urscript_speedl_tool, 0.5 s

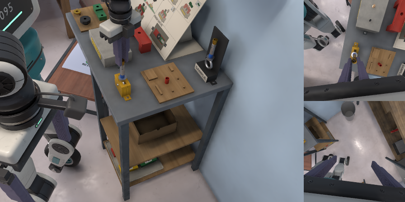R -165 497 242, 0 100 0, -26 0 -97, 128. L -64 677 730, 0 100 0, 69 0 73, 18. Base. Camera 831, 4 77 63, 100 -6 0

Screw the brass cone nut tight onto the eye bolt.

speedl(in_tool([0.000, 0.000, 0.000, 0.00, 0.00, 0.00]), a=5) # right
rq_move(0) # right
speedl(in_tool([0.000, 0.000, 0.001, 0.00, 0.00, 0.44]), a=5) # left
rq_move(190) # left
set_base([0.000, 0.000, 0.000])
